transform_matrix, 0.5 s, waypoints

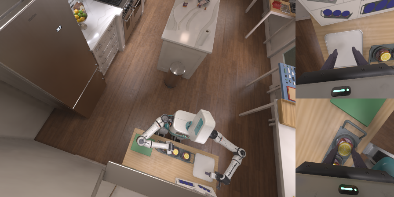R 283 -107 159, 0 0 -100, -94 -34 0, 55. L 410 398 212, -1 0 -100, -1 -100 0, 62. Base. Camera 397 -417 1704, -38 -4 -92, -28 96 8
right matrix: 0.340 -0.940 0.000 0.283 -0.940 -0.340 0.001 -0.107 -0.001 -0.001 -1.000 0.159; gripper: 0.055
left matrix: 1.000 -0.008 -0.005 0.410 -0.008 -1.000 0.000 0.398 -0.005 0.000 -1.000 0.212; gripper: 0.062
base: 0.000 0.000 0.000

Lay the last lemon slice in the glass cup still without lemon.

right matrix: 0.333 -0.943 -0.002 0.283 -0.943 -0.333 -0.001 -0.107 0.000 0.002 -1.000 0.135; gripper: 0.068
